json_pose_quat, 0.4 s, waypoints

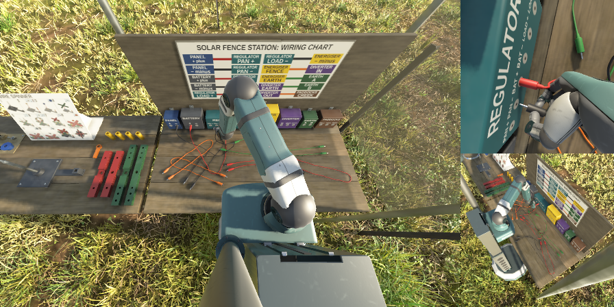R 578 272 68, 60 69 -40, 0 -50 -86, 1, tips 18 35 106, 19 56 108, 7 45 62. Base. Head 0 64. Camera 2 173 899, 44 0 -90, 0 -100 0
{"arm": {"position": [0.578, 0.272, 0.068], "rotation": [0.471, -0.822, 0.159, -0.276], "gripper": 0.001, "thumb": [0.018, 0.035, 0.106], "index": [0.019, 0.056, 0.108], "middle": [0.007, 0.045, 0.062]}, "base": [0.000, 0.000, 0.000], "head": [0.001, 1.116]}

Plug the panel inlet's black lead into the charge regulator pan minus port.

{"arm": {"position": [0.579, 0.276, 0.065], "rotation": [0.444, -0.849, 0.165, -0.236], "gripper": 0.000, "thumb": [0.021, 0.059, 0.090], "index": [0.024, 0.033, 0.091]}}
